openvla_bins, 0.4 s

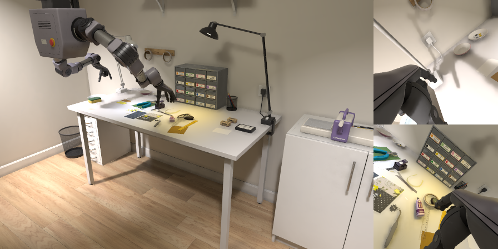R -144 -138 1730, 1 93 37, 58 -30 75, 96, tips 15 -12 123, 26 105 124, 5 106 125, -16 106 122, -40 102 103. L -711 -394 2385, 1 93 37, -58 30 -76, 71, tips 15 12 123, 26 -104 125, 5 -44 79, -11 -40 71, -27 -36 66. Base. Camera 675, -1 -93 -37

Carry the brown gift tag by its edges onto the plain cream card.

128 128 128 128 128 128 255 128 128 128 128 128 128 128 128 128 128 128 128 128 128 128 143 137 123 128 125 127 164 128 123 129 127 137 129 128 128 125 128 127 125 128 129 126 128 128 128
